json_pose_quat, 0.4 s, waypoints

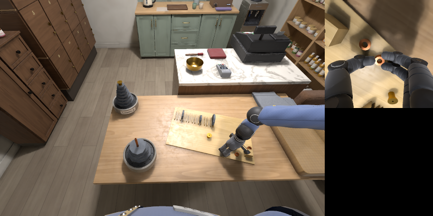R 530 -429 812, 0 0 -100, -40 92 0, 13, tips 0 -20 158, 15 15 159, -15 16 160. Base. Head 0 50. Camera 133 -9 1727, 64 0 -77, 0 -100 -1
{"arm": {"position": [0.530, -0.429, 0.812], "rotation": [0.002, -0.206, 0.979, 0.000], "gripper": 0.013, "thumb": [0.000, -0.020, 0.158], "index": [0.015, 0.015, 0.159], "middle": [-0.015, 0.016, 0.160]}, "base": [0.000, 0.000, 0.000], "head": [0.001, 0.872]}

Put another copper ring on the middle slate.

{"arm": {"position": [0.530, -0.429, 0.814], "rotation": [0.001, -0.205, 0.979, -0.001], "gripper": 0.000, "thumb": [0.000, -0.017, 0.157], "index": [0.015, 0.012, 0.158], "middle": [-0.015, 0.013, 0.158]}, "head": [0.006, 0.872]}
